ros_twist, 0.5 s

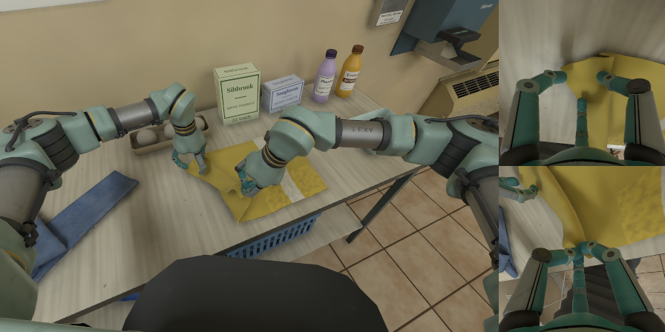R 435 41 963, 8 38 -92, -50 -78 -37, 0, tips 0 -7 140, 9 -4 145, -7 -3 146. L 560 222 890, 0 0 -100, 95 -31 0, 52, tips 0 34 147, 29 -17 146, -30 -17 147. Base. Head 5 50. Camera 104 7 1452, 64 5 -77, 9 -100 0

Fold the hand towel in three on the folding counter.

right_twist: {linear: {x: -0.001, y: -0.001, z: 0.000}, angular: {x: 0.00, y: 0.00, z: 0.00}}
right_gripper: {position: 0.034}
right_thumb: {thumb_x: 0.000, thumb_y: 0.000, thumb_z: 0.000}
right_index: {index_x: 0.000, index_y: 0.000, index_z: 0.000}
right_middle: {middle_x: 0.000, middle_y: 0.000, middle_z: 0.000}
left_twist: {linear: {x: -0.001, y: 0.000, z: -0.024}, angular: {x: 0.00, y: 0.00, z: 0.00}}
left_gripper: {position: 0.052}
left_thumb: {thumb_x: 0.000, thumb_y: 0.000, thumb_z: 0.000}
left_index: {index_x: 0.000, index_y: 0.000, index_z: 0.000}
left_middle: {middle_x: 0.000, middle_y: 0.000, middle_z: 0.000}
cmd_vel: {linear: {x: 0.000, y: 0.000}, angular: {z: 0.000}}
head: {pan: 0.00, tilt: 0.00}
